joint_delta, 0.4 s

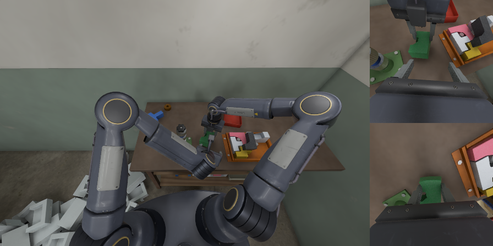R joints 37 42 49 106 121 -64 77, 452 -229 71, 0 0 -100, -57 -82 0, 47. L joints -32 60 38 118 63 -58 115, 337 -193 100, 58 -40 -70, -57 -82 0, 90. Torso joints 512. Camera 48 -14 700, 62 -10 -77, -17 -99 0

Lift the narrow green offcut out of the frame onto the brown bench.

R495524477506473524515499
